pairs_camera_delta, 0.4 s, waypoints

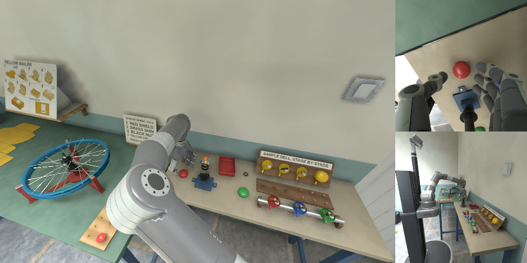R -82 189 843, 0 78 62, 62 -48 61, 61, tips 0 -43 176, 30 40 178, 0 41 178, -30 40 178. Base. Camera 734, 0 -78 -62

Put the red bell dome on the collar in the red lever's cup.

position x=+3 y=+30 z=+26 rotation rx=-0.1 ry=-5.5 rz=-4.4 grip=-1 thumb thumb_x=+0 thumb_y=+1 thumb_z=+0 index index_x=+0 index_y=+0 index_z=+0 middle middle_x=+0 middle_y=-1 middle_z=+0 ring ring_x=+0 ring_y=+0 ring_z=+0 | base forward=+0 left=+0 turn_left=+0.0
